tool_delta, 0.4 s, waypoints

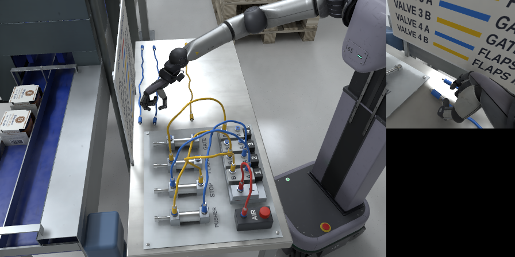R -140 863 899, 5 86 -50, -100 0 -9, 14, tips 14 21 90, 14 58 91, 5 36 62, -8 34 55. Base. Camera 893, -1 73 69, 100 1 0

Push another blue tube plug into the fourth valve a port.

R507501512497500506499t500502500i500498500m500500500r500500500
